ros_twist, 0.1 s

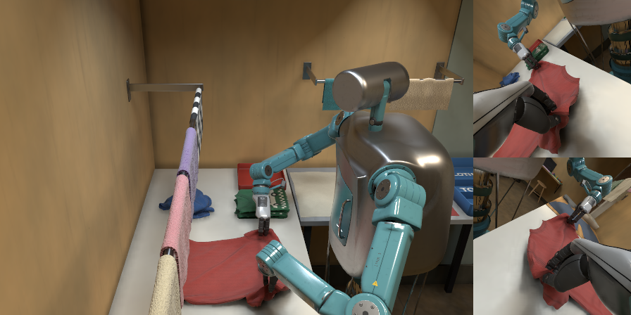R 364 -144 42, 0 2 -100, 6 100 2, 0, tips 16 40 123, 22 54 125, 4 54 124. L 362 162 62, 0 3 -100, -7 100 3, 0, tips 16 -43 122, 21 -58 124, 4 -56 124. Base. Camera 467 1136 986, 0 -89 -45, -100 0 0

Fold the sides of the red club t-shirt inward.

right_twist: {linear: {x: -0.006, y: 0.000, z: -0.007}, angular: {x: 0.04, y: 0.00, z: 0.00}}
right_gripper: {position: 0.000}
right_thumb: {thumb_x: 0.000, thumb_y: 0.000, thumb_z: 0.000}
right_index: {index_x: 0.000, index_y: 0.000, index_z: 0.000}
right_middle: {middle_x: 0.000, middle_y: 0.000, middle_z: 0.000}
left_twist: {linear: {x: -0.005, y: -0.060, z: 0.035}, angular: {x: 0.07, y: -0.01, z: -0.02}}
left_gripper: {position: 0.000}
left_thumb: {thumb_x: 0.000, thumb_y: 0.000, thumb_z: 0.000}
left_index: {index_x: 0.000, index_y: 0.000, index_z: 0.000}
left_middle: {middle_x: 0.000, middle_y: 0.000, middle_z: 0.000}
cmd_vel: {linear: {x: 0.000, y: 0.000}, angular: {z: 0.00}}
